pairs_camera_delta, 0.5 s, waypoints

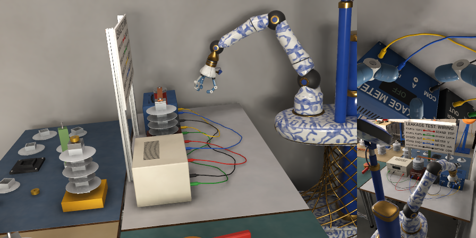R 129 -155 2207, -29 89 36, 16 42 -90, 48, tips 0 -32 132, 28 16 133, -27 16 133. Base. Camera 787, -9 -94 -34

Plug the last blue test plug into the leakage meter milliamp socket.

position x=+61 y=-60 z=-18 rotation rx=+1.6 ry=+4.9 rz=-10.2 grip=-1 thumb thumb_x=+0 thumb_y=+0 thumb_z=+0 index index_x=+0 index_y=+0 index_z=+0 middle middle_x=+0 middle_y=+0 middle_z=+0 | base forward=+0 left=+0 turn_left=+0.0
